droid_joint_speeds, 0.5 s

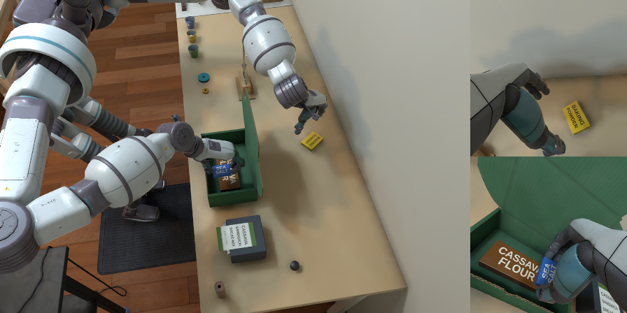R joints -32 97 43 138 46 -53 60, 549 -317 116, 2 -1 -100, 99 16 1, 55, tips 21 17 153, 30 92 154, 6 94 155. L joints 121 1 -107 69 67 -92 117, 851 -116 117, -2 1 -100, -68 -74 1, 97, tips 21 1 153, 30 -117 155, 6 -117 154. Torso joints 428. Base. Camera 637 -903 1079, -4 55 -84, 100 3 -3

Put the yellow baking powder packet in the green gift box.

[0.00, 0.00, 0.00, 0.00, 0.00, 0.00, 0.00, 0.66, 0.000, 0.000, 0.000, 0.000, 0.000, 0.000, 0.000, 0.000, 0.000, -0.10, -0.08, 0.02, -0.22, -0.11, 0.05, -0.09, 0.19, 0.000, 0.000, 0.000, 0.000, 0.000, 0.000, 0.000, 0.000, 0.000, -0.001, 0.000, 0.000, 0.000]
